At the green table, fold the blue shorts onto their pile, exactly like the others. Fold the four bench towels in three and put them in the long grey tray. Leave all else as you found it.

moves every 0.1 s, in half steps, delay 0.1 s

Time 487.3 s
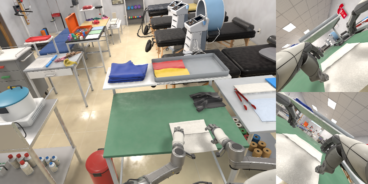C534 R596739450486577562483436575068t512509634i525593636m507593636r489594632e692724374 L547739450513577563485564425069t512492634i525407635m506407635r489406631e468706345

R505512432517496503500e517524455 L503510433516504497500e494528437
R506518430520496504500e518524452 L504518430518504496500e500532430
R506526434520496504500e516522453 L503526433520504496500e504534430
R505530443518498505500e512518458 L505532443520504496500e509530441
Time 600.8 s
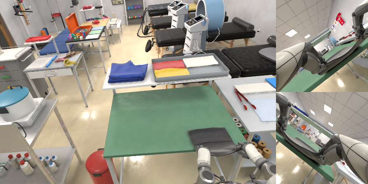C534 R626737419485574565483433573000t517543634i527557636m504555636r489552632e725724362 L576737419515574565484567427000t517459634i526447635m503449635r489452630e484708335

R500482476488502497500t505536481 L502482475490498502500t505463481
R501482473489502496500t505536481 L502482475490498502500t505463481
R501484473489500496500t505536481 L504482474488498503500t505463481
R500486476490500498500t505536481 L502484475490498502500t505463481
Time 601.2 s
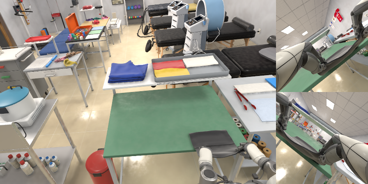C534 R626733414487580559483440578000t517543634i527557636m504554636r489552632e723725362 L576734414513580559483560422000t517459634i526447635m503449635r489452630e483707335

R501488482493502499500t505536481 L502488479492498501500t505463481
R501492487495502498500t505536481 L501492487495500502500t505463481
R501496493t505536481 Lt505463481
Rt505536481 Lt505463482
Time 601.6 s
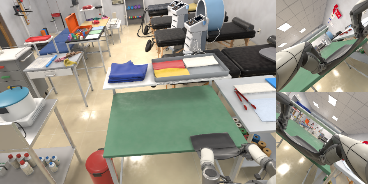C534 R626732411489583555483444581000t517543634i527557636m504554636r489552632e721726361 L576732410511583555483556419000t517459634i526447635m503449635r489452630e482706336

Rt505536481 Lt505463482
Rt505536481 Lt505463481
R502496499t505536481 L502498499t505463481
R502494504497500499500t505536481 L502494504498500501500t505463481
R500490511493500499500t505536481 L500490511494498501500t505463481
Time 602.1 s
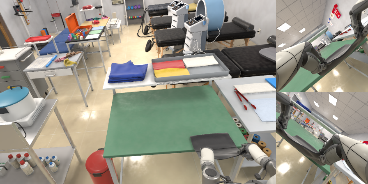C534 R626731411489584554482445582000t517543634i527557636m504554636r489552632e721726362 L577731411511583554482555419000t517459634i526447635m503449635r489452630e483706336

R499486518491500500500t505536481 L501486517490498502500t505463481
R501484522490500498500t505536481e497484532 L501484522488500503500t505463481
R502486523489500496500t505536481 L501482522488500503500t505463481
R501484526488500499500t505536481 L501484522488498503500t505463482
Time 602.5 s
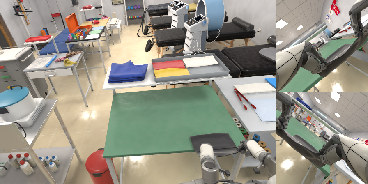C534 R626729416490587548481451585000t517543634i527557636m504554636r489552632e720723368 L576729415510587547482548414000t517459634i526447635m503449635r489452630e483703343

R500486524488498499500t505536481 L502486523490498502500t505463481e504478542
R501486526488498497500t505536481 L501486526488500503500t505463481
R501486528485500496500t505536481 L501488528484498503500t505463481
R500486529483500497500t505536481 L501488528482498504500t505463482
